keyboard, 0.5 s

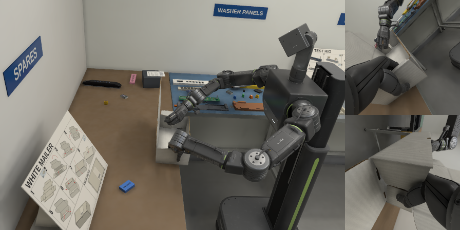R 51 864 1382, -80 59 8, -10 0 -100, 0, tips 15 35 102, 19 47 103, 7 45 102, -10 64 102, -23 65 91. L 96 874 1106, -1 100 8, 2 8 -100, 20, tips 13 -27 103, 18 -59 105, 3 -60 105, -10 -61 102, -23 -58 92. Base. Camera 1709, 4 51 86, 100 -8 0

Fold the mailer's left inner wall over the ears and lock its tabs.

R> q1 L> a9 r8 s2 i9 e2 x16 thumb 0 -7 -4 index 0 3 -2 middle 1 2 -1 ring 0 1 -1
